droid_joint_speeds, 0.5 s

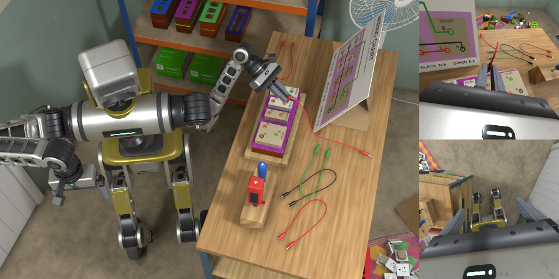R joints 135 31 -95 104 -48 98 -106, 329 -91 347, 0 0 -100, 0 -100 0, 110. L joints -29 1 140 128 84 -106 145, -75 522 177, 53 63 -56, 73 -68 -6, 10. Torso joints 413. Base. Camera 987 287 1505, -57 -2 -82, 7 99 -7

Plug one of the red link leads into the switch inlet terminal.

[0.00, 0.00, 0.00, 0.00, 0.00, 0.00, 0.00, 0.00, 0.46, -0.09, 0.16, -0.07, -0.23, -0.05, -0.37, 1.00, 0.000, 0.000, 0.000, 0.000]
